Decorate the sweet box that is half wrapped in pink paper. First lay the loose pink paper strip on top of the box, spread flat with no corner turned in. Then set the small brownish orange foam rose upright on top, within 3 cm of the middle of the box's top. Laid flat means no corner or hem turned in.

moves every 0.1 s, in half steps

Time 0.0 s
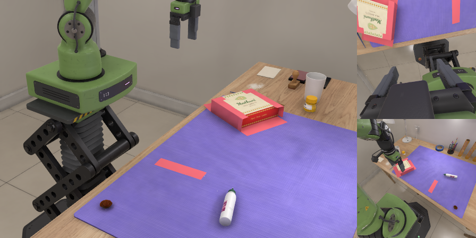C529 R507616587500600500448500415094e450524584

R498498499500500500495
R498508485
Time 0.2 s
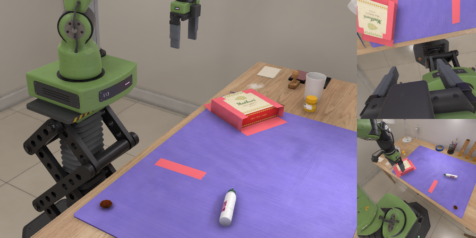C529 R507616587500600500448500415094e450524584

R497526464500498500491
R497542443
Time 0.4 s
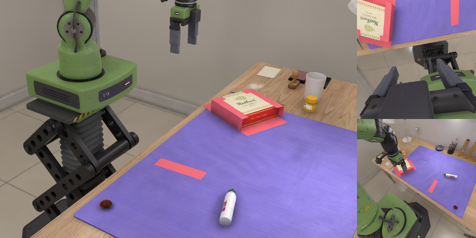C529 R507620582500600500448500414092e452525583

R496552429500498500486
R496558422
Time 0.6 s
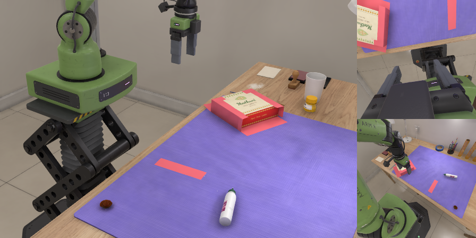C529 R507626574499600500449500414080e455526581

R496560420501498498496
R496558420
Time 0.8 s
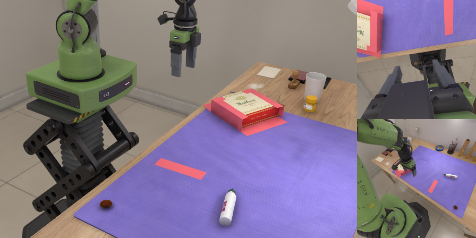C529 R507633565500600501450500414076e460529578

R494558420498498499491
R496560420
